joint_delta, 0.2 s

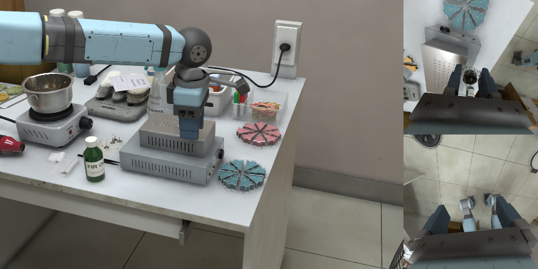R joints 88 10 -86 85 -92 94 -105, 589 41 231, 0 0 -100, 0 -100 0, 94. L joints 113 93 -123 76 92 -79 -33, 421 839 132, 0 0 -100, -27 -96 0, 36. Torso joints 225. Camera 373 -44 628, 7 86 -50, 100 -7 0

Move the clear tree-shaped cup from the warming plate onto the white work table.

L483490499536503518543498
